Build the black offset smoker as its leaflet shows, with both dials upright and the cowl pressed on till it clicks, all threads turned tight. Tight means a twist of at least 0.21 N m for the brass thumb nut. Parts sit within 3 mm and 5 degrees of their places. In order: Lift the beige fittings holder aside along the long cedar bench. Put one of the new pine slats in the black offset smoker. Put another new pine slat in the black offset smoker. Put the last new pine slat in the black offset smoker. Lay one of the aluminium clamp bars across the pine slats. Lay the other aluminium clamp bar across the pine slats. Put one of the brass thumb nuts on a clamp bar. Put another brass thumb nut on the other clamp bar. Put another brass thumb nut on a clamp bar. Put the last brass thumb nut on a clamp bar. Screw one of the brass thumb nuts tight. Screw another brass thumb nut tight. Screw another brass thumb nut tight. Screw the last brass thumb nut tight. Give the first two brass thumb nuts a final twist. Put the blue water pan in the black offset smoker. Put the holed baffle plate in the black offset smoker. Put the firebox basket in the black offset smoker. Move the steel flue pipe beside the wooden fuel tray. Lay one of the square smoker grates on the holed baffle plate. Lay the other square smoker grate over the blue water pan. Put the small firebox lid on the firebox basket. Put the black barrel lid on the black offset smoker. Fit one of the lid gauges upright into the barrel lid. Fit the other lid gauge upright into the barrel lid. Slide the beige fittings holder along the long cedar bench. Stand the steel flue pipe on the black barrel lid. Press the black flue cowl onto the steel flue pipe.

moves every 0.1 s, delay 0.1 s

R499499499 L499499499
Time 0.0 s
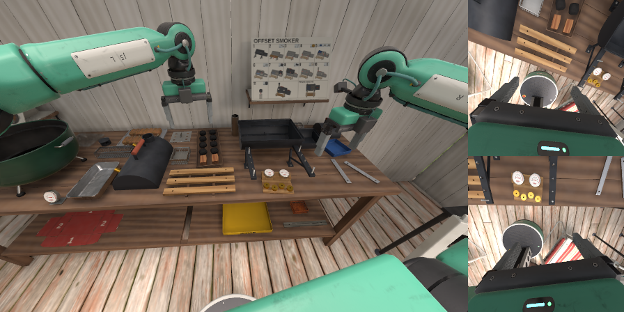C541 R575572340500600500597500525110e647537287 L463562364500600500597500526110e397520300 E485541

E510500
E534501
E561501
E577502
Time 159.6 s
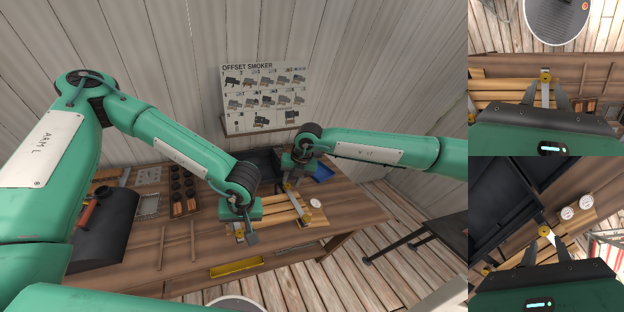C541 R555619348500600500599500483036e632551297 L503619304500600500401500487036e422531334 E506541

hold
hold
hold
hold
hold
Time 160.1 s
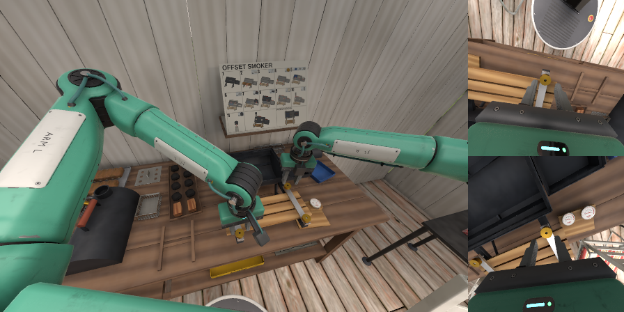C541 R555619349500600500600500495036e631551297 L503619303500600500403500475036e423531335 E506541

L500500499
L500501499
hold
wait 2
R500510503501500499500 L499511500
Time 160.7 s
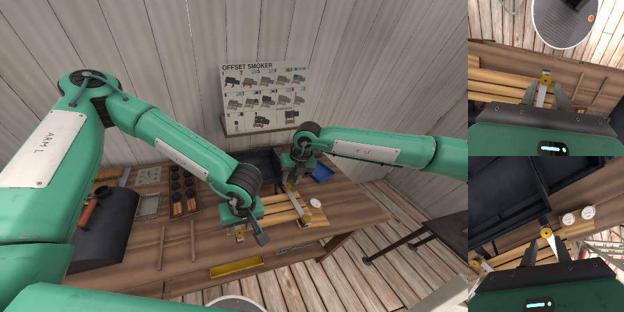C541 R555619349500600500600500495036e631551297 L503620303500600500403500475036e423531335 E506541

R501521507501499498500 L500522500
R501523505 L500523501
R500517502 L500517501
R500508499 L499509499
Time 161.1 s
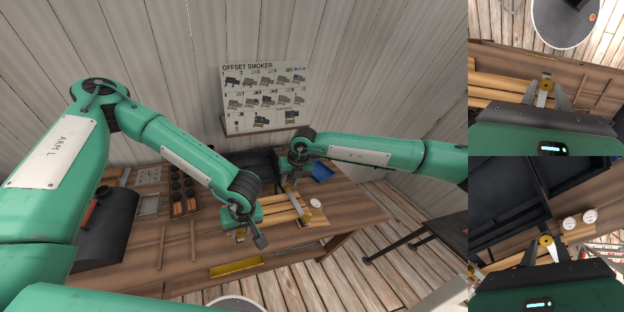C541 R556626351501600500600499496036e629555299 L503627304500600500403500475036e425536336 E506541

R499501498
R499499498 L499499498
hold
R500499500500500500464 L499499499500500499464
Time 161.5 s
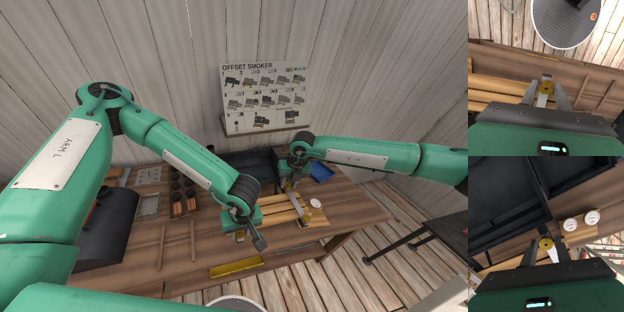C541 R556629351501600501600499496036e629556299 L503629304500600500403500475036e425538337 E506541

hold
R499499499
hold
hold
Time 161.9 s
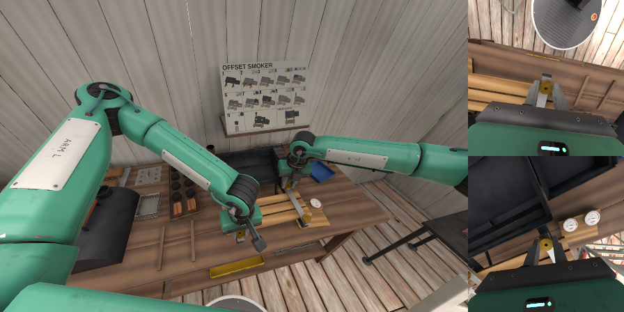C541 R556629351501600501600499496026e629556299 L503629304500600500403500475028e425538336 E506541

hold
L500500499
R499499499500504499500 L500500499500504500500
R500500499500523500500 L500500499500522500500e500498500
R499500499500544500500e499499501 L500500499500542500500
R499499499500554500500 L500500499501552500500
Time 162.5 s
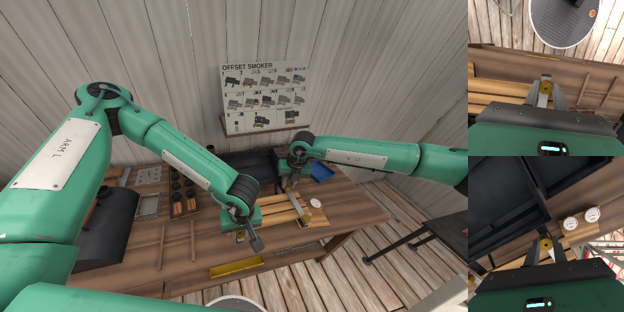C541 R556629351501600500598499482026e630556299 L503629304500600500401500488028e425538336 E506541

R499499499500555500500 L500500499500554500500
R499499499500556500500 L500500499500554500500e499499500
R498499499500556500500e498500502 L501500499500554499500e501499499
R498499499500556500500 L501500499500555499500
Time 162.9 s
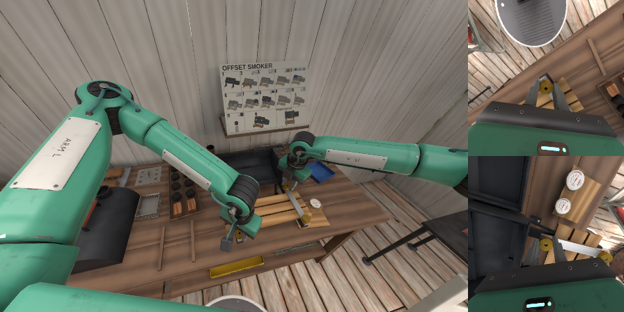C541 R556629351502600500555499416026e629557299 L503630304500600500421500561028e426537336 E506541

R498499500500556501500 L501500499500555499500e500499500
R498499500500556501500 L501500499500554499500
R498499501500556501500 L501500499500554499500
R498499501500556501500e498500502 L501500498500554499500e500500500
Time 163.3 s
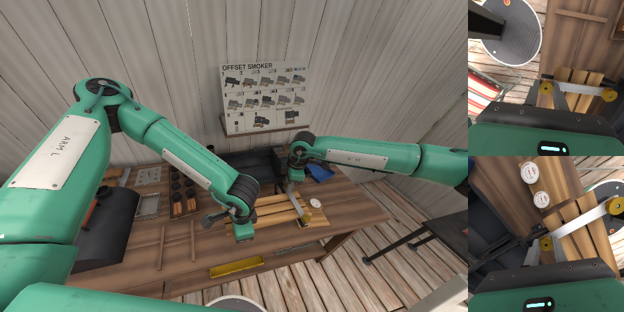C541 R556629351501600500475500403026e630557299 L503630304500600501489499599028e426536336 E506541

R498499501500556501500 L501500498500554499500
R498499502501556500500 L501500498499554499500
R498499502501556500500 L501500498499555499500e499501500
R498499502501556501500 L501500498499555499500
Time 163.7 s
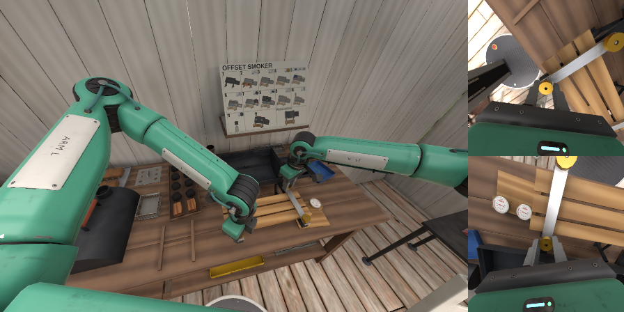C541 R556629351501600500412501452026e630557299 L503630305500600500563500578028e426536336 E506541

R499499503501556501500e499500501 L501500498500554500500e502499500
R499499503501556500500 L500500498500554500500
R500499503501556500500 L500500498500554500500e501499500
R500499503501556500500 L500500498499554500500
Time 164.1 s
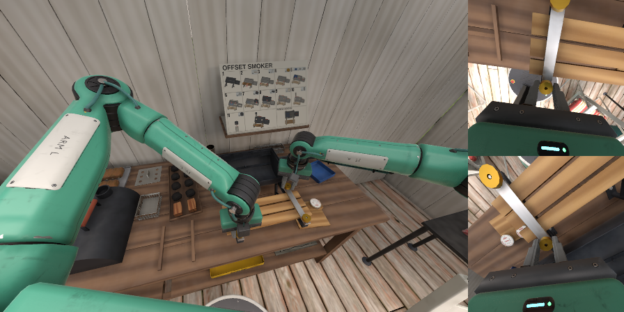C541 R556629351501600500405501533026e630557299 L503629305500600501600500509028e426535336 E506541

R500499503501556500500 L500500498499554500500
R501499502501556500500e499500501 L500500498500554500500e501499500
R501499502501556500500 L500500498500555500500
R501499502501556500500 L499500498500555500500
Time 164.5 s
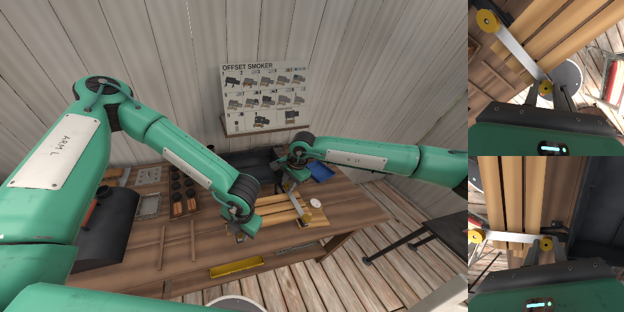C541 R555629351501600500460500592026e630557299 L503629304500600500576500435028e427534336 E506541

R501499501501553500500 L499500498500554500500e500499500
R501499501501534500500 L499500498500553500500
L499499498500550500500
L499499498500532500500
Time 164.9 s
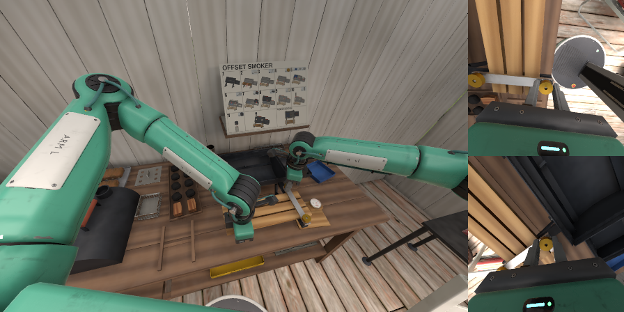C541 R555629351501600500529499596026e630558299 L503630304500600500496500400028e427534336 E506541

hold
hold
L499499499500500500500
hold
hold
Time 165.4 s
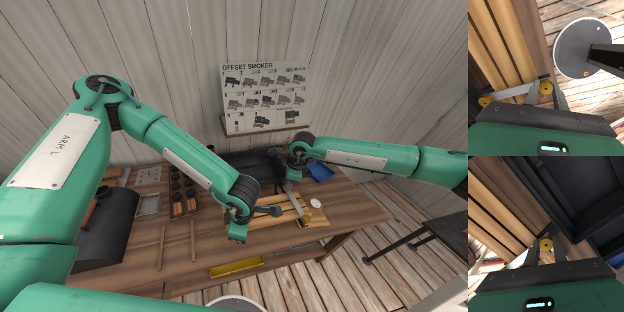C541 R555629351501600500530500596026e630558299 L503630304500600500477500403028e427534336 E506541

R500499499500500500500
hold
hold
hold
R499499499
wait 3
R499499499500500500510 L499499499500500500510
R500499499 L499500499500500500508
R501499500501500499500
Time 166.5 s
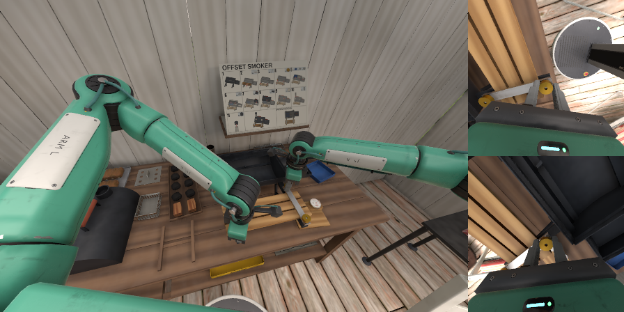C541 R555629351501600500530500595034e629558299 L503630304500600500477500403033e427534336 E506541

R501499500501485499500 L500500499500485500500
R500499500501463500500 L500500499500463500500
R500499500501449500500 L499500499500449500500e499502500
R499499499501444500500 L499499499500444500500
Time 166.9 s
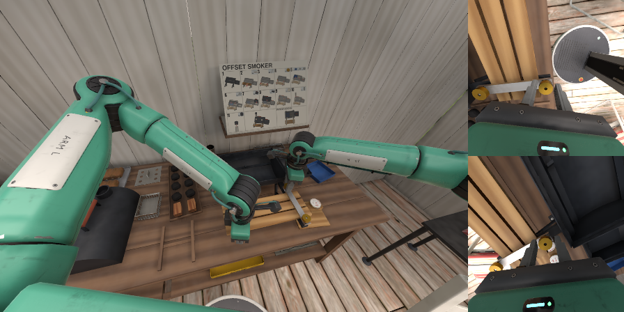C541 R556629351501600501505499600036e630558299 L503630304500600500503500400036e427535336 E506541

R499499499500443500500e498498502 L499499498500443500500
R499499499500444500500 L499499499500444500500
R499499499501444500500 L499499499500444500500e499502500
R499499499501444499500 L500500499500444500500
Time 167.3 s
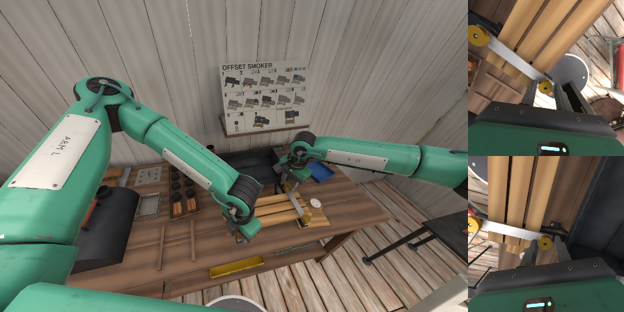C541 R556629351500600501430499571036e630558298 L503630304500600500576500435036e426535336 E506541

R500499499501444499500 L500499499500444500500
R500499499500444500500e498498501 L499499499500444500500e499502500
R499499499500444500500 L499499499500444500500
R499499499501443500500 L500500499500443500500
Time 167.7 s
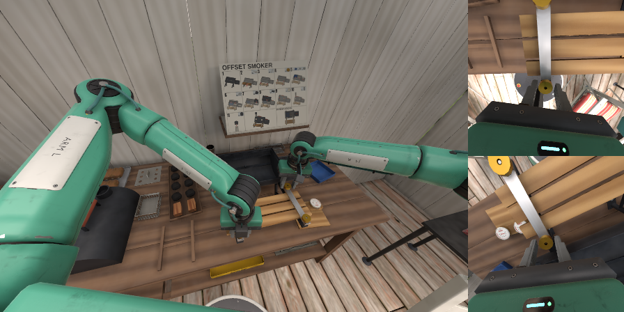C541 R556629351500600500400500496036e630557298 L503630304500600500599500512036e426536336 E506541

R499499498501443500500 L500500499501443500500e499502501
R499499499500444500500 L499499499501444500500
R499499499500444500500e498498502 L499499499500444500500
R499499499500444500500 L499500499500444500500e499503500
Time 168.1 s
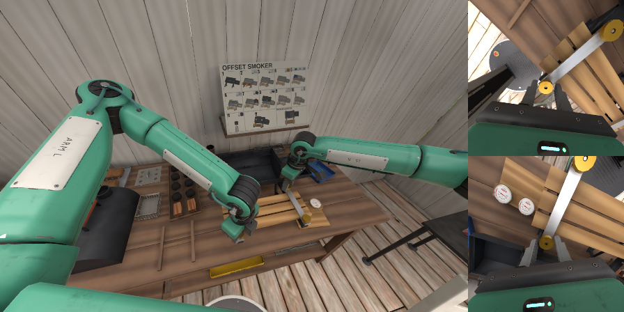C541 R556629351500600500437500423036e630557299 L503630304500600500557500582036e426537336 E506541

R499499499501444499500 L499499499500444500500
R500499499501444500500 L499499499500444500500
R500499499500443500500 L499500499500444500500e499502500
R499499499500443500500 L499500499501443500500
